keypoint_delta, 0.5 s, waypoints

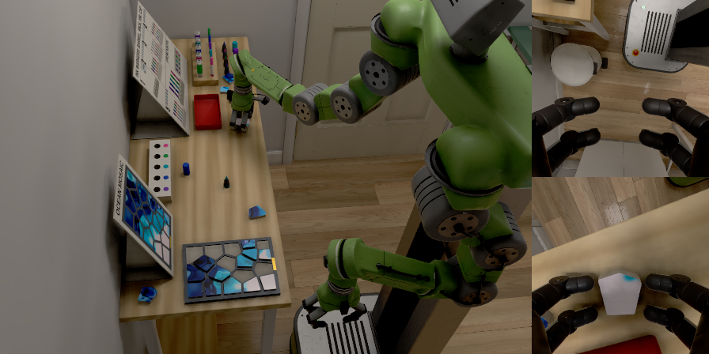R -27 1297 1386, 0 100 0, -20 0 -98, 48, tips 18 -32 131, 18 32 131, -18 32 131, -18 -32 131. L 205 1175 600, 0 100 0, 98 0 22, 40, tips 19 28 131, 18 -28 130, -18 -28 131, -18 28 130. Base. Camera 1302, 3 75 66, 100 -4 0

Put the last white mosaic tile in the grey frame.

R500500500497500484503500515t500508500i500492500m500491500r500509500 L500500499504501502495500500t500501499i500500500m500500500r500500500 B500500500
